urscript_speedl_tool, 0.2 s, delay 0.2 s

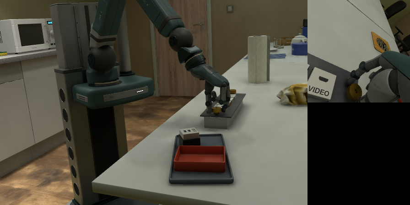R 171 260 905, 0 100 0, 71 0 -71, 5, tips -2 32 125, 31 60 126, 7 44 70. Base. Camera 318, -2 24 97, 100 8 0

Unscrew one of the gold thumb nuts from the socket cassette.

speedl(in_tool([0.000, 0.000, 0.000, 0.00, 0.00, 0.00]), a=5)
rq_move(205)
set_thumb([0.061, -0.012, 0.001])
set_index([-0.055, 0.015, 0.001])
set_middle([0.000, 0.000, 0.000])
set_base([0.000, 0.000, 0.00])
